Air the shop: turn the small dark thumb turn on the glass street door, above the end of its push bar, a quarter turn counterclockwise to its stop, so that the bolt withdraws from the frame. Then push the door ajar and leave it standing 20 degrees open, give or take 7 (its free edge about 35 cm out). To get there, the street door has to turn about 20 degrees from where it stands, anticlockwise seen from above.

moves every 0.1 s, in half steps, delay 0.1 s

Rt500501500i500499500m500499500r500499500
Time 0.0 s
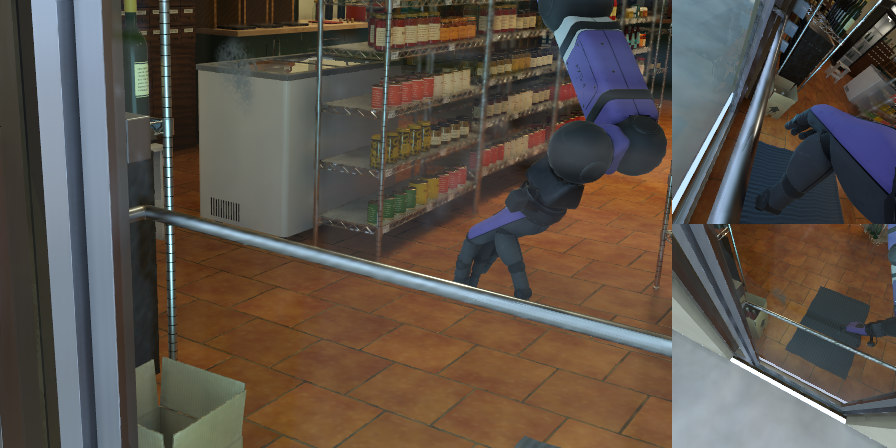C516 R553605525499600491440507580093t515490622i521603619m504605623r487605619l472601598e582510562

R489510509498500501500t500509500i500492502m500491500r500491500l500494503
R472526521493500503500t500512500i500490503m500488500r500488500l500492504
R448540541486498504500t500511500m500488500r500489500l500493504
R431544553480496504500t500511500i500491502m500488500r500490500l501495502
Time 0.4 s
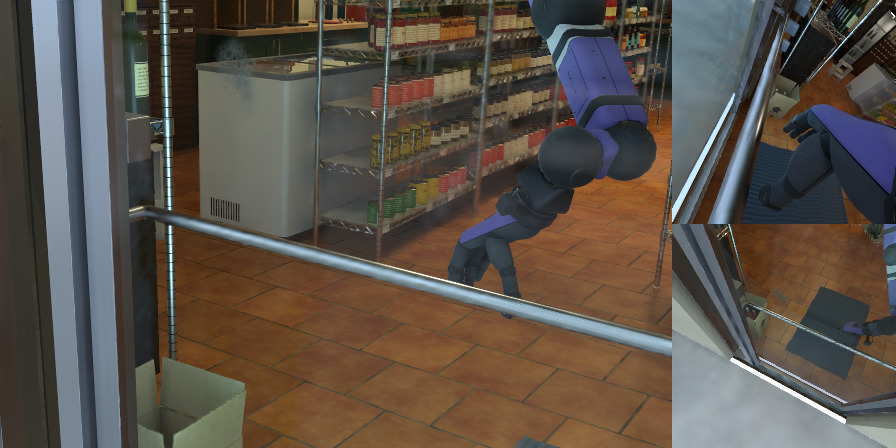C516 R548609529497599486440510579078t515501622i521594622m504593623r488594620l472594602e579516570

R417536565477498503500t500511500i500490501m500488500r500489500l501493503
R413522571475498502500t500509500i500489501m500488500r500490500l500492503
R411504572475498502500t500507500i500488500m500488500r500490500l500493502
R412492574475500502500t500505500i500488500m500488500r500489500l500490502
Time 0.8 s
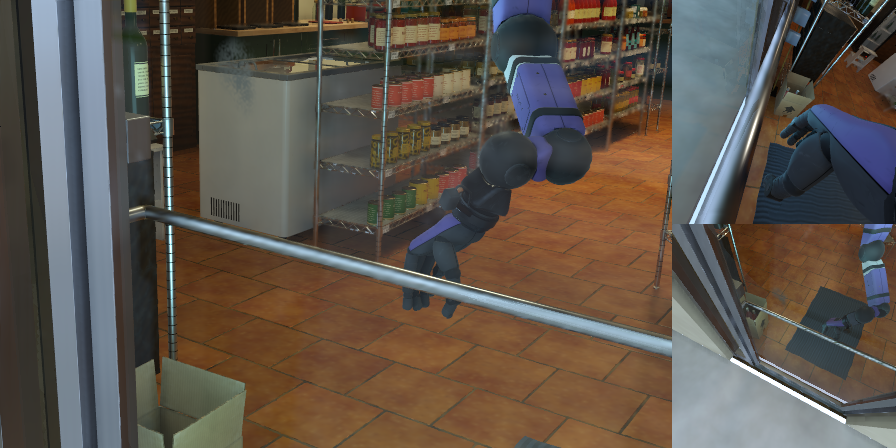C516 R531614542497595470438522576052t515513622i521581623m504578623r488581620l472585605e570530597

R411482568477500501500t500505500i500490500m500494500r500493500l500491502
R412476570479500502500t500506500m500496500r500494499
R411470568479502502500t500507500i500497500l500493501
R413468567481502501500t500497500i500498500
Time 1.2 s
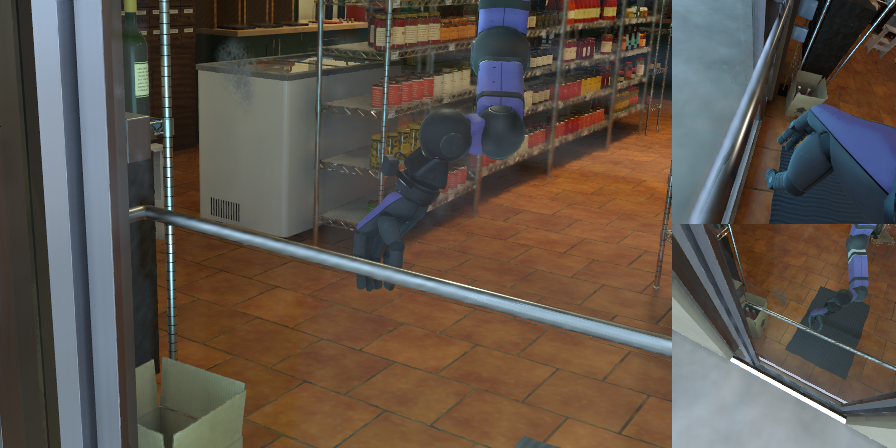C516 R515610554496590457438531572037t515519622i521571623m504571623r488572619l472577607e568533616

R412468565481502501500t501511497i500492499m500496499r500499500
R412466563479504502500t500505500i499500500m500500499
R414466564480504504500t501512497i500496499m500498499
R415466562481504506500t499499501i500504501m500502501
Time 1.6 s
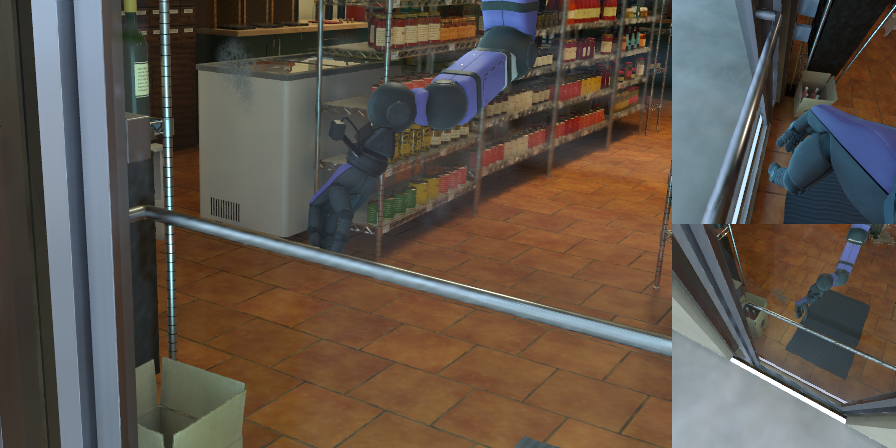C516 R495602568495583444440542568026t516527621i521567623m504569622r488571619l472572608e575533631

R416466559481504506500i500503500
R415466560481506506500
R415464562481504506500
R415464562481504506500
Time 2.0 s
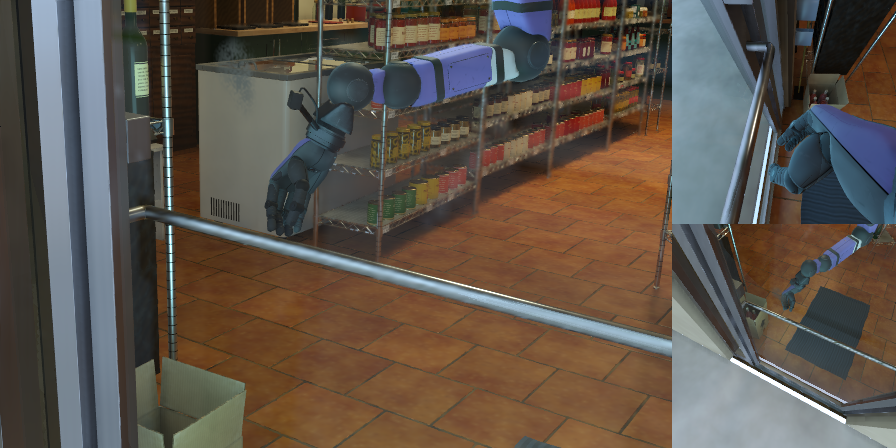C516 R478594580490574434440549564030t515525622i521570623m504570623r488571619l472572608e578533627

R414462564479504507500
R417462565481502506500
R418462569481502506500
R420460568482500503500
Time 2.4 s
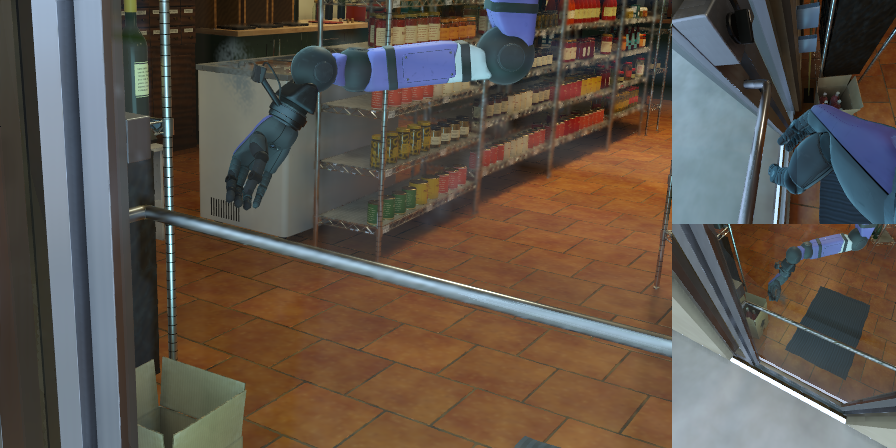C516 R460586593485564424439555558030t515525622i521570623m504570623r488571619l472572608e567534623

R421460570480500500500
R420458568481498497500
R419456566481496495500
R421452564480496493500
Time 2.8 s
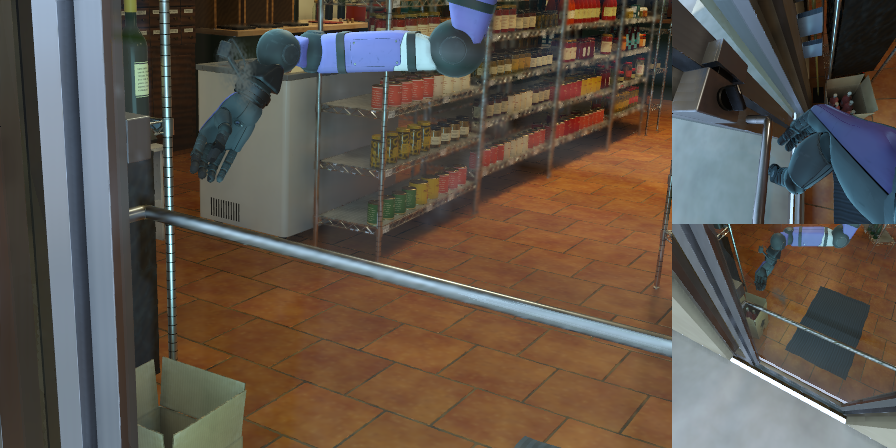C516 R444578606486553416440563549030t515525622i521570623m504570623r488571619l472572608e545530631

R430454560482498493500
R446464547486498493500
R465476530491498495500
hold
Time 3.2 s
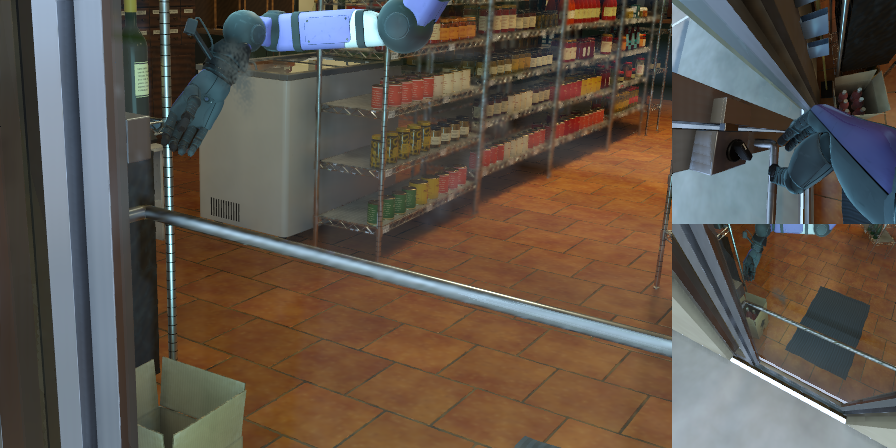C516 R433570616489544411442570542030t515525622i521570623m504570623r488571619l472572608e530524640

R497498503
hold
R498500501500500500500
hold
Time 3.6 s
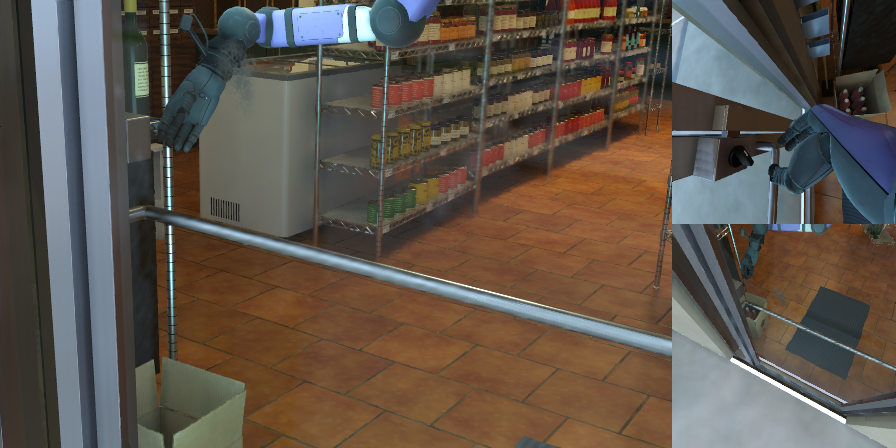C516 R432569617489544411443571541030t515525622i521570623m504570623r488571619l472572608e527521642

hold
R494496481t500504500i500497500m500496500r500496500l500496500
R489492463
R481492449i500497500
R478494453499500498500t501508498i500497500m500497499
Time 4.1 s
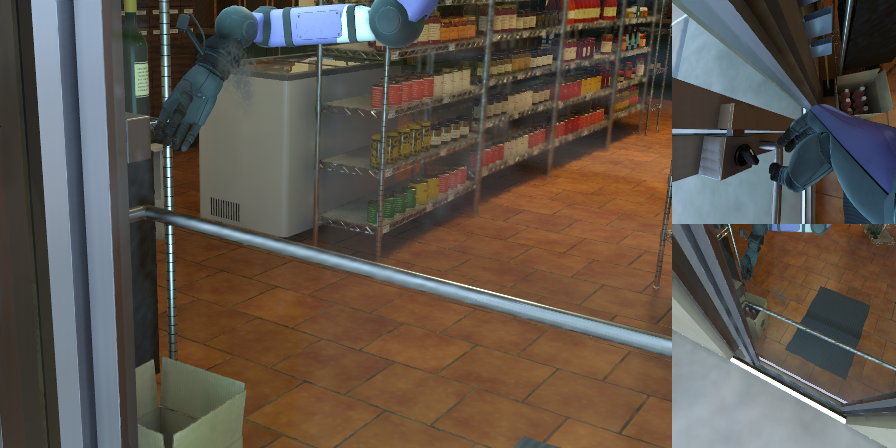C516 R431568613490544411443571541025t515528622i521568623m504567623r488568619l472569608e526521640

R477496460t500501500i500499500m500500499
R481498471t500499500
R488500481m500501500
R493500488
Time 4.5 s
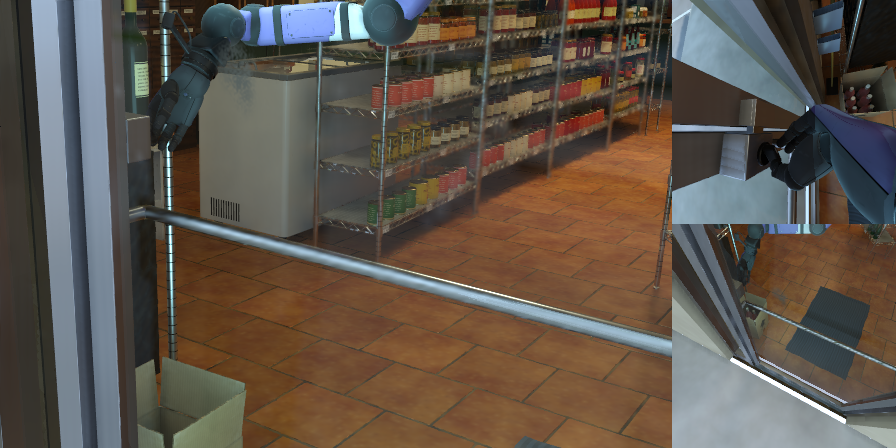C516 R426568604490543410443571541021t515530622i521566623m504566622r488567619l472568608e522520637

hold
R499500498
Rt500503500i500497500m500497500r500497500l501495500
Rt500504500m500496500r500496500l501494500
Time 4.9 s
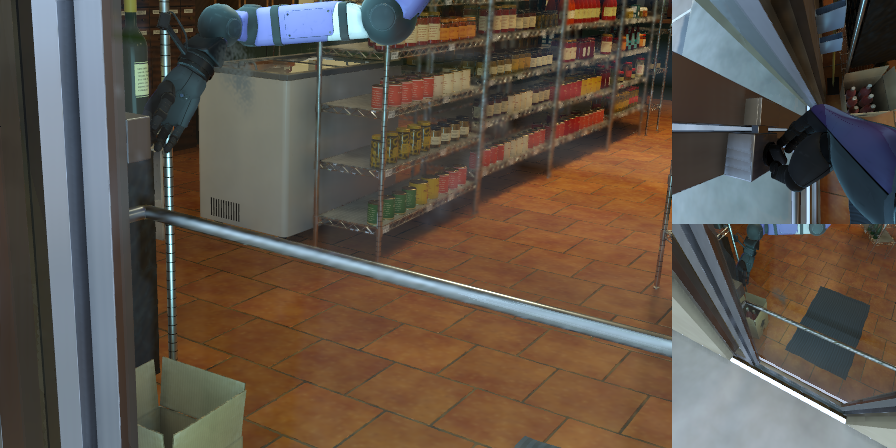C516 R425568603490543410443571541022t515530622i521566623m504566623r488567619l472568608e522520637

Rt500504500i500496500m500496500r500496500l500495500
Rt500504500i500496499m500496500r500496500l500495500
Rt500504500i500496499m500496500r500496500l500495500
Rm500496500r500496500l500494499
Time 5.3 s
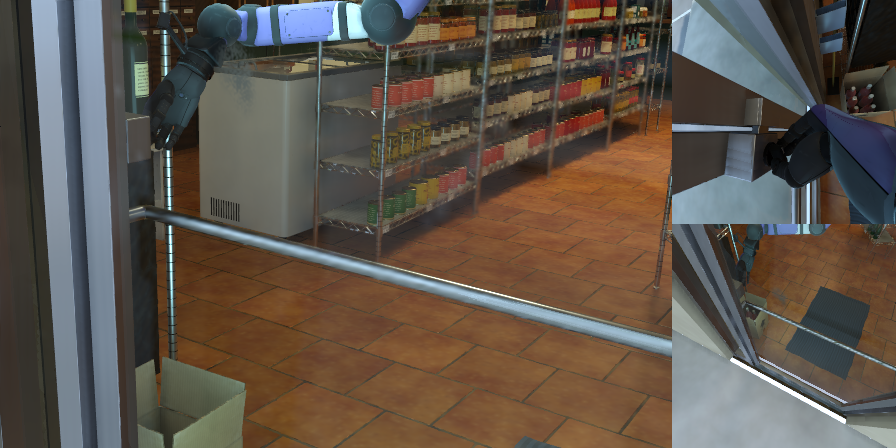C516 R425568603490543411443571541011t515535622i521561622m504561623r488561619l472561608e522520636

Rt500503500i501500500m500495500r500496500l500494499
Rt500499500m500501500r500496500
Rr500496500l500499500
Rr500496500
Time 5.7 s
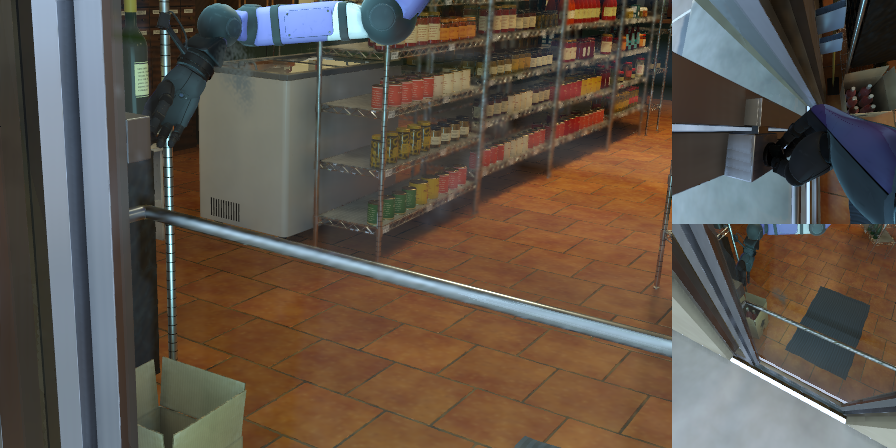C516 R425568604490543411443571541010t515536622i522560622m504560623r488556619l472554607e522520637

Rt500501500i499505501m500499500r500500501l500502500
Rt502518493i499495499m500494498r500503500l500504501
Rt500503500i499500500m500496500r500498500l500499500
Rt500499501i500498500m500499500l500498500
Rt501511496i500497499m500496498r500501500l500501500
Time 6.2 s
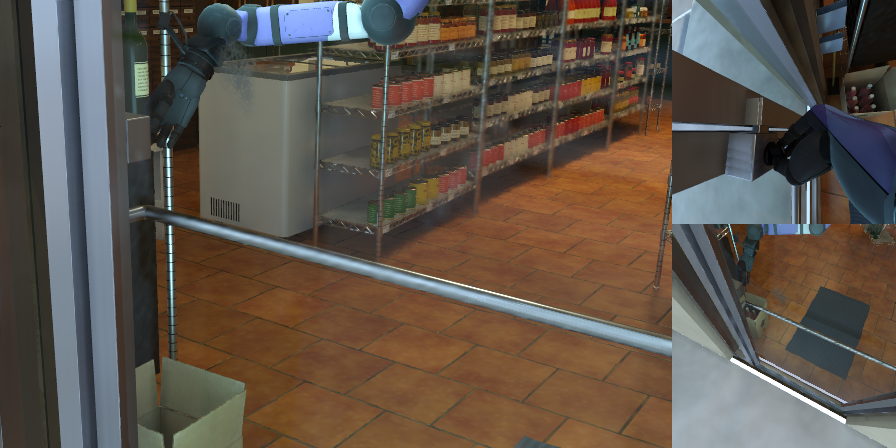C516 R425568603490543411443571541008t515537622i521560622m504559624r488554620l472556607e522520637

Rt504530484i500487496m501491496
Rt507542471i499479491m501487493
Rt507541471i499479491m501486493
R498500501501500502500i498478491m501485492r500499500
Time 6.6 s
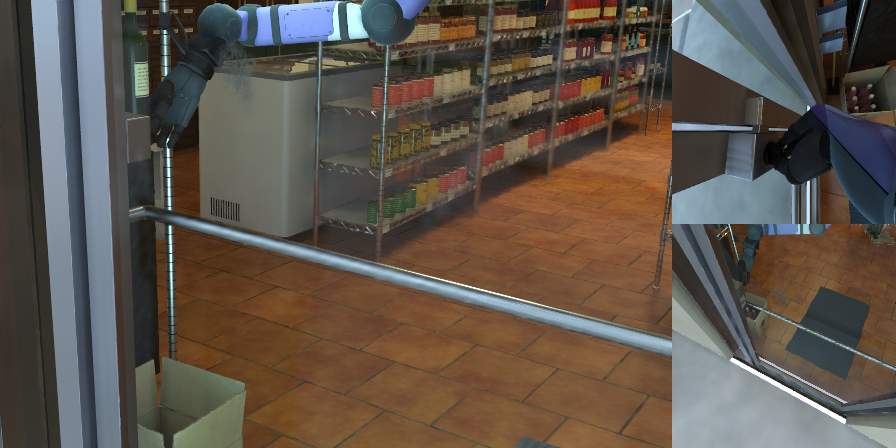C516 R425568603490543410443571541004t516540621i522559622m504559623r488556620l472557608e522520636

R498500501506500510500m500485493
R501500502513502521500
R503500501521502528500m500485493
R503500501524502531500
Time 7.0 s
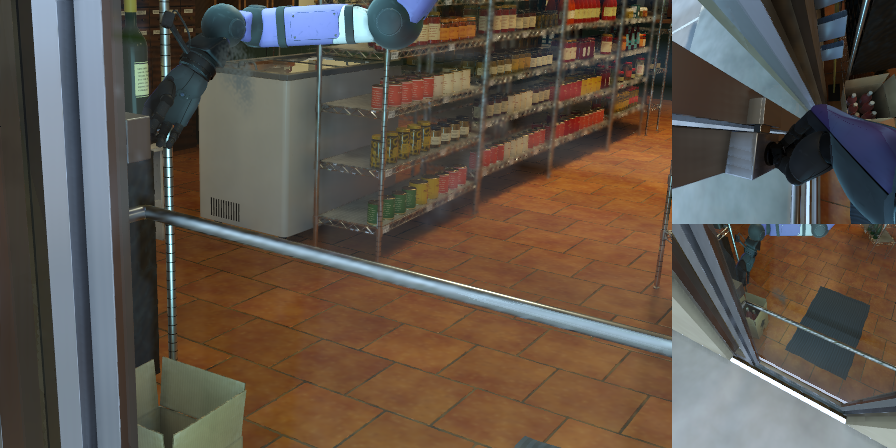C516 R425567603487547412438565544004t515540621i519559622m503559623r488555620l472557608e526523635

R503500501525500533500
R503500501524502536500t507539473i501476490
R503500501524502536500
R501500502526502535500
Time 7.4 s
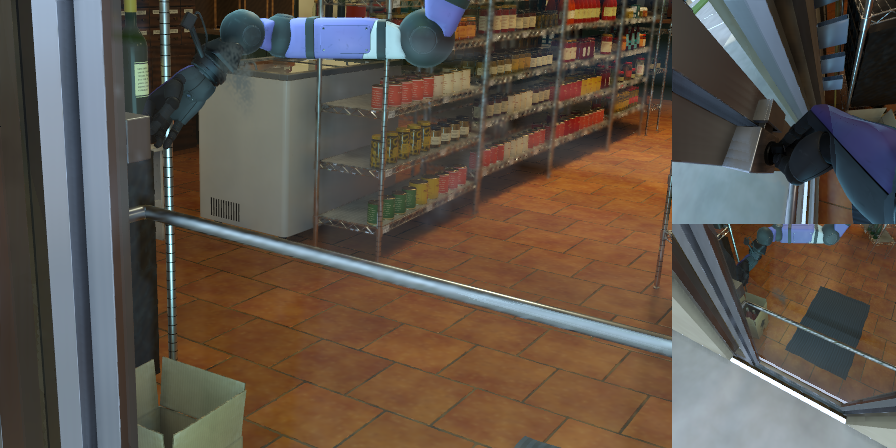C516 R426567603475556421426542552003t516541620i519560622m503558623r488555619l472557608e540529629

R500500500526502535500
R501500502526502535500
R501500502526502535500
R501500502526502537500
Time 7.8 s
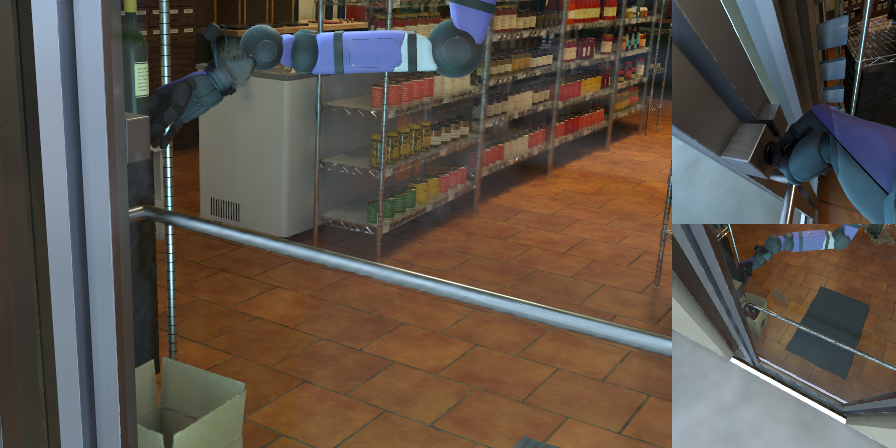C516 R426567603461561431419513557003t516541621i521560622m504558623r488555619l472557608e551532625

R501500502526502537500
R501500502526502535500
R499500503524502536500
R500500504524502536500
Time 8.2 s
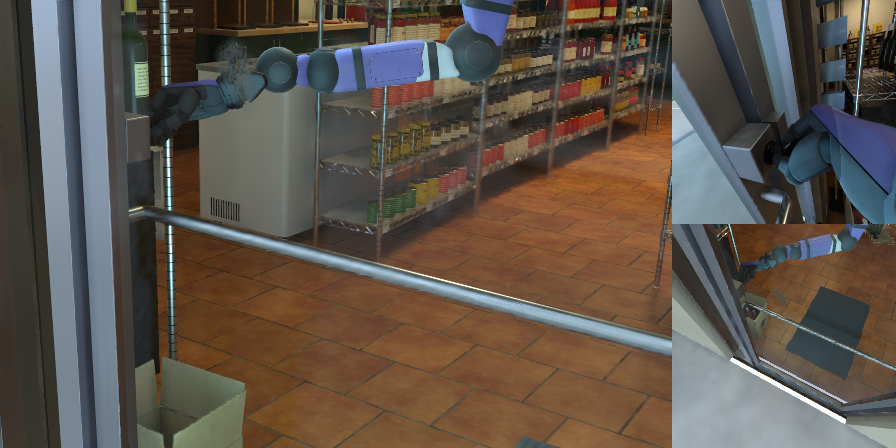C516 R426568603445561443420480556003t516541621i521560622m504558623r488555619l472557608e559533623

R500500504526502535500
R499500503526502535500t505538473
R499500503526502535500
R499500503524502536500
